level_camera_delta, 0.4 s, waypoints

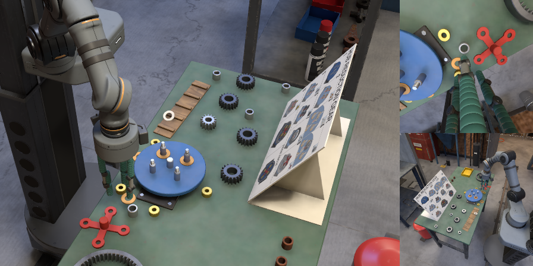R -157 1069 906, 0 100 -1, -17 -1 -98, 42. Base. Camera 1135, 2 70 72, 100 -3 0

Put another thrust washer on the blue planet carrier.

R511498519501503500501 B500500500
